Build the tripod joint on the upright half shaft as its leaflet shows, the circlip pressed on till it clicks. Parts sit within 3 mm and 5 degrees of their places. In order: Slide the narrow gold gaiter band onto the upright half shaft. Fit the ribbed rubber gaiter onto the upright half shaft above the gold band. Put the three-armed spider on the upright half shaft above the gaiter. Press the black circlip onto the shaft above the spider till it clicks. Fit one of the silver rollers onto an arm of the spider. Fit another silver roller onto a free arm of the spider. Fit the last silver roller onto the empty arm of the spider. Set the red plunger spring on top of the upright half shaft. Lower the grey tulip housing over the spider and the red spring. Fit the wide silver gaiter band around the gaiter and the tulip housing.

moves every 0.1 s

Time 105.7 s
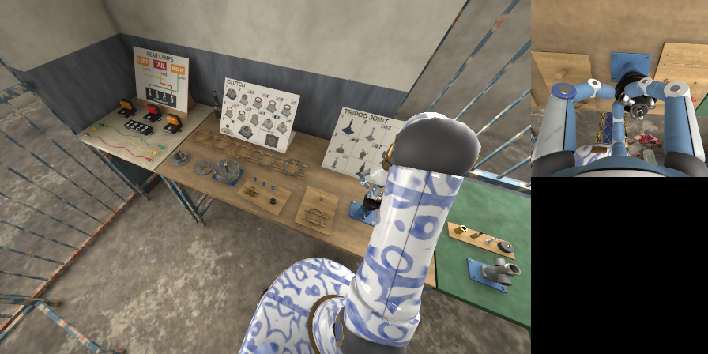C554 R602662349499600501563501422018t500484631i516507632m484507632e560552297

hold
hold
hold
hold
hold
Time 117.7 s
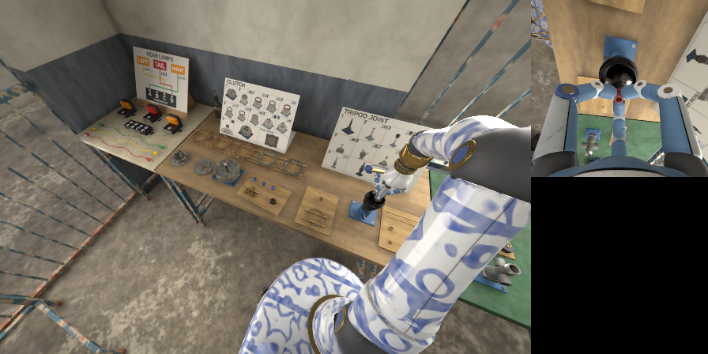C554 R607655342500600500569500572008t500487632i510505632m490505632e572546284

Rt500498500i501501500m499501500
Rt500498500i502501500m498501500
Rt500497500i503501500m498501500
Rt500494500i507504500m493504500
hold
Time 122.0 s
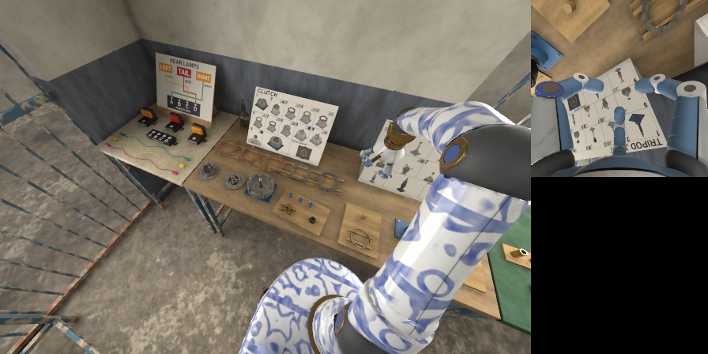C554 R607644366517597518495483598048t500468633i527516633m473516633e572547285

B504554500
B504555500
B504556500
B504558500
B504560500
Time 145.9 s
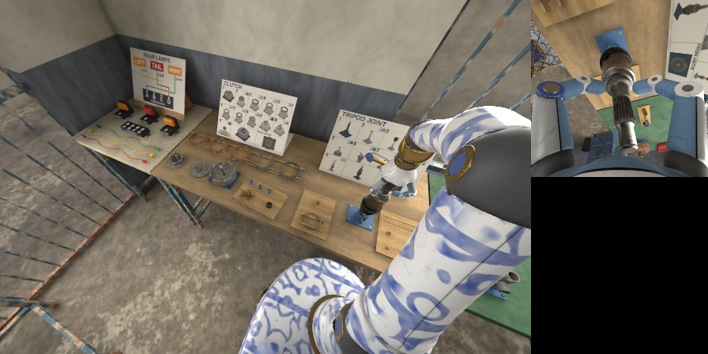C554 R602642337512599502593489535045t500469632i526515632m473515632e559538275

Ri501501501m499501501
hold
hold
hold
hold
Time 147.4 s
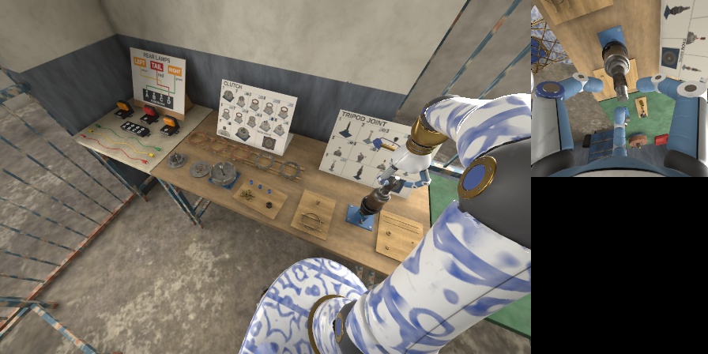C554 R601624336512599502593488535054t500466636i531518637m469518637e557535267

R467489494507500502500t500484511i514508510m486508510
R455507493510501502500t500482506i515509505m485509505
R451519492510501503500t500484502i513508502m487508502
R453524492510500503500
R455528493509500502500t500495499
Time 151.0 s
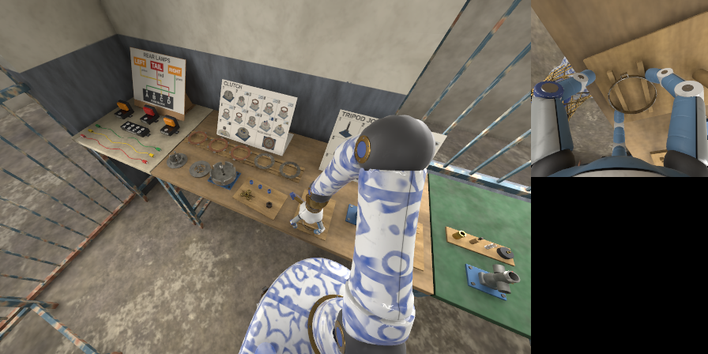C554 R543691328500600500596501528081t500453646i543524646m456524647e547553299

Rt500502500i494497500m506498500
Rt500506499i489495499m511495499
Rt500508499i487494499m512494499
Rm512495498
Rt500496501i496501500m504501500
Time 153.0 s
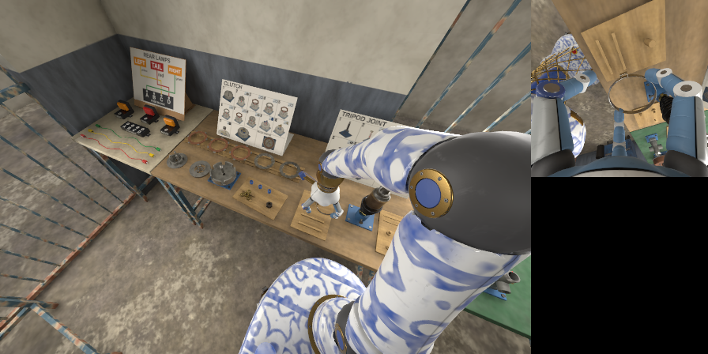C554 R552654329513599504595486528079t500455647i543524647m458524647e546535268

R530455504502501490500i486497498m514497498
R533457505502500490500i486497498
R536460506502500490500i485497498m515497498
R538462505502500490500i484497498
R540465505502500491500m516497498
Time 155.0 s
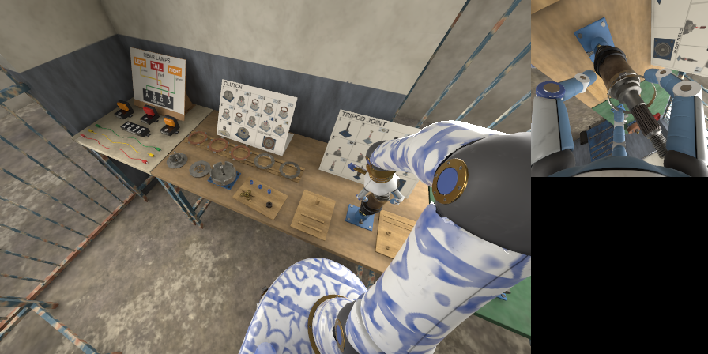C554 R598645335542590512586456525078t500455647i542523647m458523647e551535269

R500500500i476497496
Rm524496496
Rm524496495
Ri475497496m525496495
R500501500i475497495
R500506500i474497495m526496495
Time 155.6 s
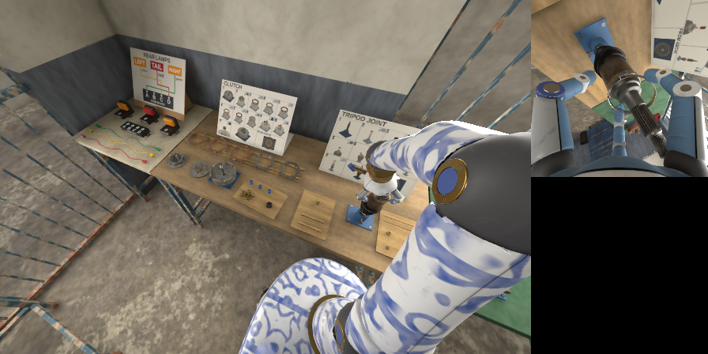C554 R598645335542590512586456525078t500455647i542523647m458523647e551536270

R500511499
R500515499i473497495
R500516500m527495495
R500518500m527495494
R499519500i472497494m528495494
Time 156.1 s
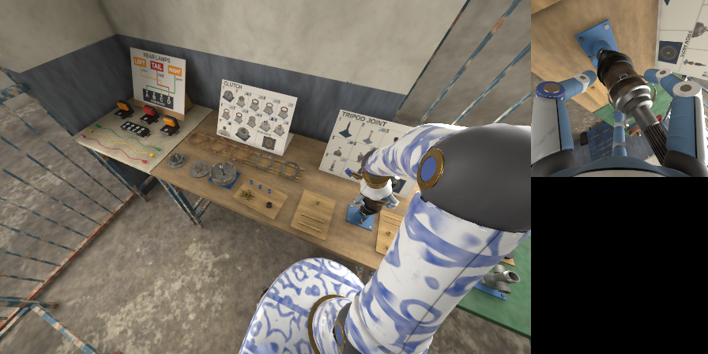C554 R598653335542590512586456525078t500455647i542523647m458523647e551538275

R499518500
R499516500
R500510499i471496494m529495494
R500503499
Ri470496494m530495493
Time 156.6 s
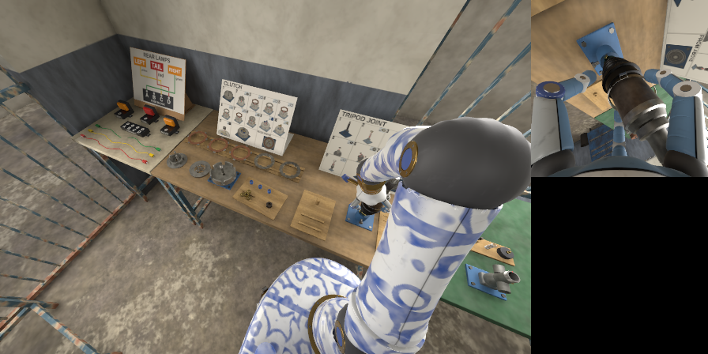C554 R598660335542590512586456525078t500455647i542523647m458523647e550540280

hold
Ri470496493
Ri469496493m531495493
hold
hold
R500502500i468495493m532495492
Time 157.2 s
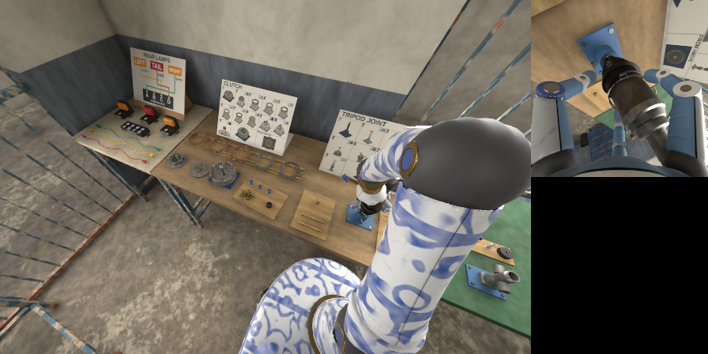C554 R598660335542590512586456525078t500455647i542523647m458523647e550540280

R500504500
R500505500i468495492m533495492
R500505500i467495492
R500506500
R500507500m534495491
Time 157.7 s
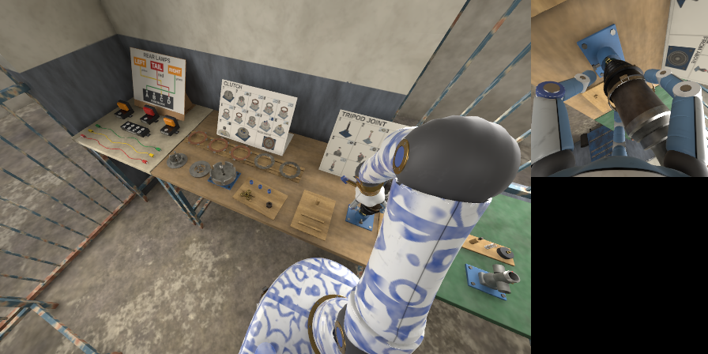C554 R598663335542590512586456525078t500455647i541523647m458523647e550541283

R500508500i466495492
R500507500m535494491
R500506500i466495491
R500506500i465494491
R500506500
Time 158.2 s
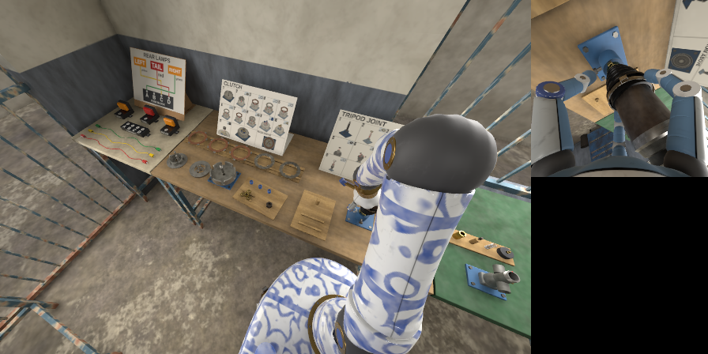C554 R598666335542590512586456525078t500455647i542523647m459523646e549543286

R500505500m536494491
R500503500i464494491
Rm536494490
Ri464494490
Ri463494490m537494490
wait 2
Rt500497500i465495491m535496491
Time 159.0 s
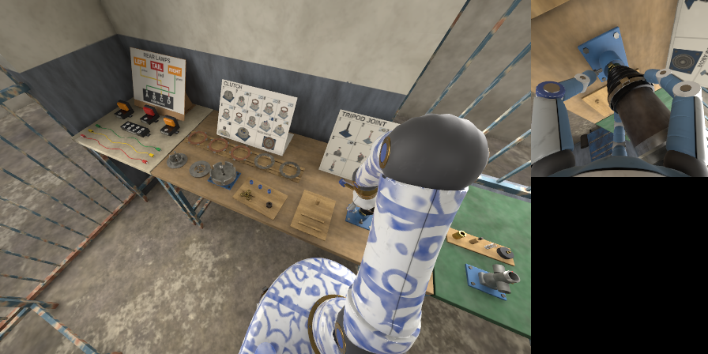C554 R598667335542590512586456525077t500455647i542523647m459523646e549544287

Rt500491500i469498493m531499493
Rt500490500i472500495m528501495
Ri473501495m526502495
Ri475501495m525501495
Ri476501496m524501496
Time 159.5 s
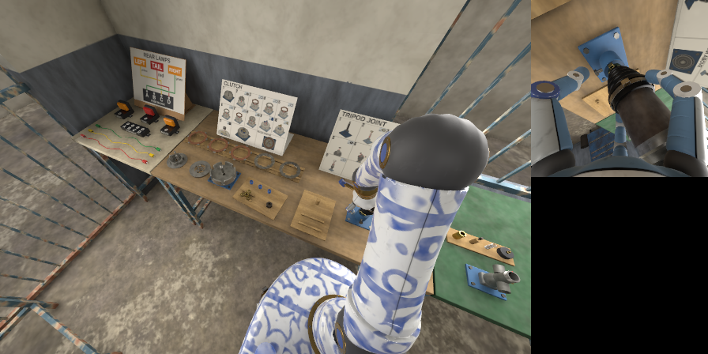C554 R598668335542590512586456525087t500444647i542526647m458527647e549544287

Rt500499500i477501496m522500496
Ri479501496m521500496
Ri480501497m520499497
Ri482501497m519499497
Ri483500497m518499497
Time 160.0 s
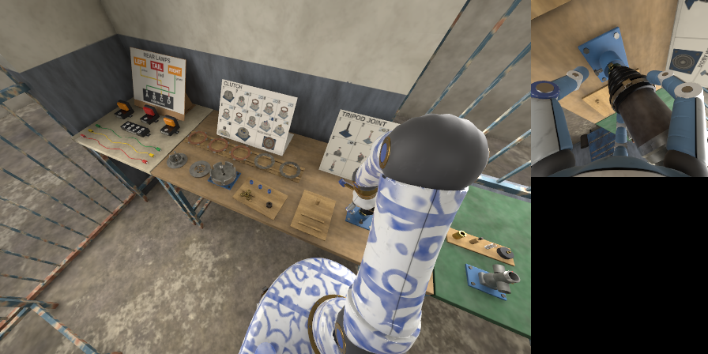C554 R598668335542590512586456525089t500444647i542528647m458529647e549544287

Ri484500498m517499498
Ri485500498m515499498
Ri486500498m514499498
Ri488500499m512499499
Ri489500499m511499499
Ri490500499m510499499
Ri491500499m509499499
Ri492500500m507499500
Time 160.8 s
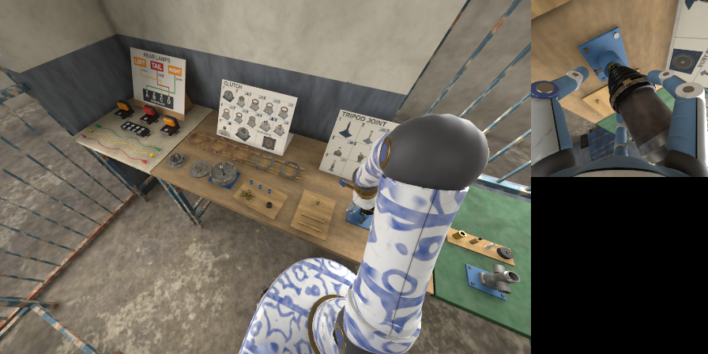C554 R598668335542590512586456525090t500444647i543528646m458528647e549544287

Ri494500500m506499500
Ri495500500m505499500
Ri496500500m504500500
Ri497500500m503500500
Ri498500500m502500500
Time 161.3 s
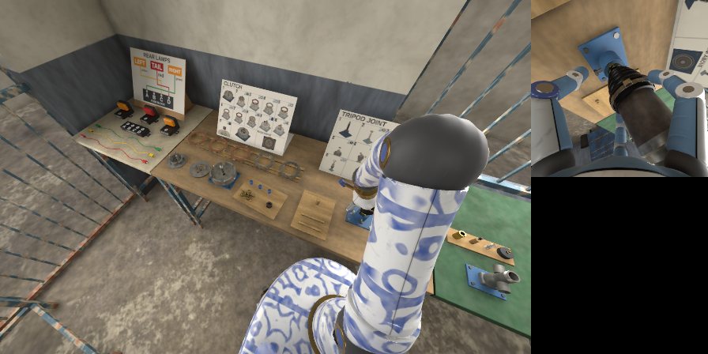C554 R598668335542590512586456525090t500444647i543528647m457528647e549544287

Ri499500500m501500500
Ri500501500m499500500
Ri501501500m499501500
Ri502501500m498501500
Ri503500500m498501500
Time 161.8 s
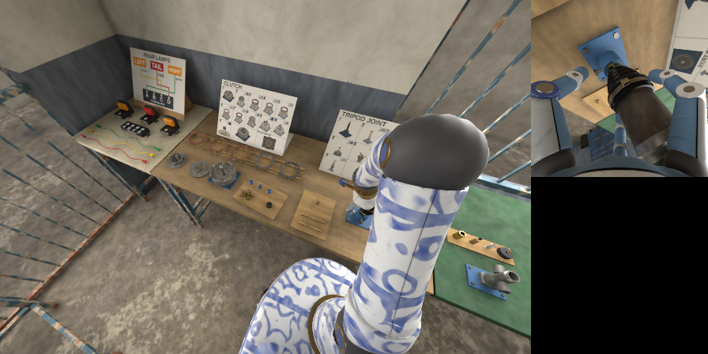C554 R598668335542590512586456525092t500444647i545529647m455528647e549544287

Ri504500500m496500500
hold
hold
hold
R497489499
R494476498
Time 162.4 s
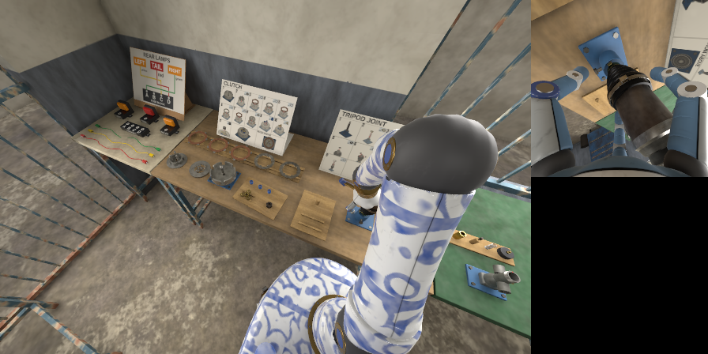C554 R597666335542590512586456525096t500444647i548529647m452528647e549543285

R490464496
R488456496
R487453496
R487452496
R486452496
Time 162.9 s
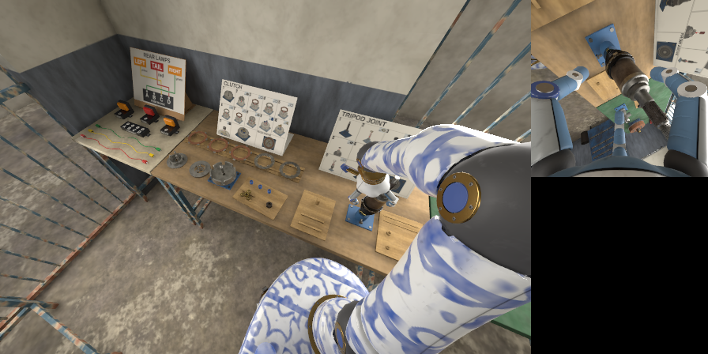C554 R590641333542590512586456525096t500444647i548529647m452528647e549534265

R485452496
R484454495
R483457495
R485467496
R489477497
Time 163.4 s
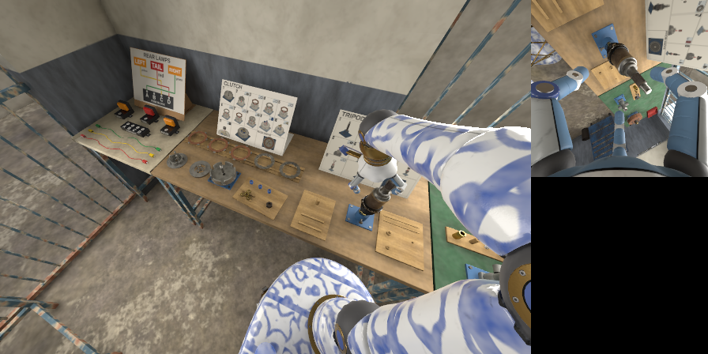C554 R582619331542590512586456525096t500444647i548529647m452528647e549531249

R495488499
hold
hold
hold
hold
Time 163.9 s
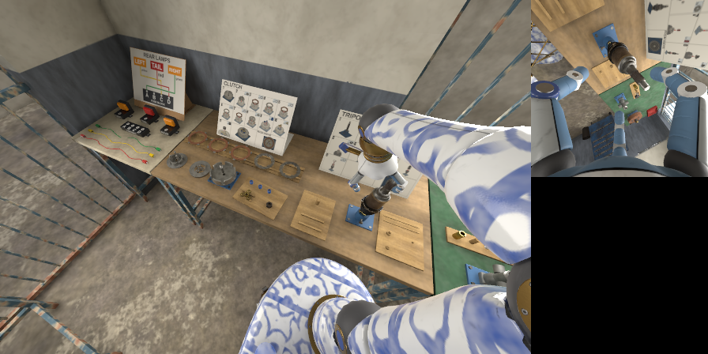C554 R581617330542590512586456525096t500444647i548529647m452528647e549531247

hold
hold
hold
hold
hold
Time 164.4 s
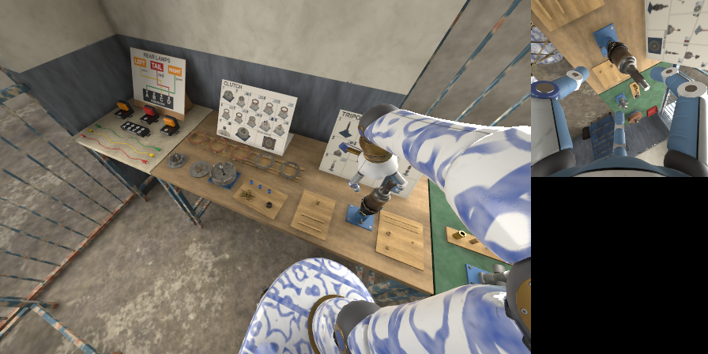C554 R581617330542590512586456525096t500444647i548529647m452528647e549531247

done
